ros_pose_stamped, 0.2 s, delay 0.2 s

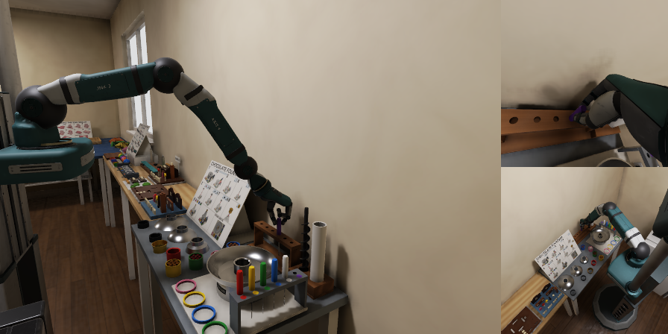R 734 -72 152, 6 16 -99, 93 -36 0, 3, tips 15 33 125, 16 58 125, 6 44 68. Base. Camera 325 -962 564, 31 92 -22, 95 -32 0
pose: {position: {x: 0.7340, y: -0.0718, z: 0.1523}, orientation: {x: -0.821, y: -0.564, z: -0.070, w: 0.050}}
gripper: {position: 0.0028}
thumb: {thumb_x: 0.0146, thumb_y: 0.0333, thumb_z: 0.1245}
index: {index_x: 0.0163, index_y: 0.0585, index_z: 0.1255}
middle: {middle_x: 0.0064, middle_y: 0.0437, middle_z: 0.0681}
base: {forward: 0.0000, left: 0.0000, turn_left: 0.000}

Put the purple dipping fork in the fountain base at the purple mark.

pose: {position: {x: 0.7340, y: -0.0718, z: 0.1823}, orientation: {x: -0.821, y: -0.564, z: -0.070, w: 0.050}}
gripper: {position: 0.0000}
thumb: {thumb_x: 0.0161, thumb_y: 0.0446, thumb_z: 0.1213}
index: {index_x: 0.0178, index_y: 0.0482, index_z: 0.1220}
middle: {middle_x: 0.0064, middle_y: 0.0438, middle_z: 0.0635}
